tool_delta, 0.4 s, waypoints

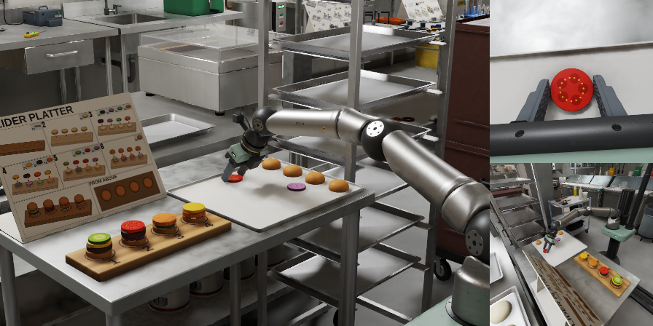R -35 705 1965, -40 82 42, 72 0 69, 52. Camera 725, 0 32 95, 100 0 0

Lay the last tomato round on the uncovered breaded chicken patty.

R508500488500500500498
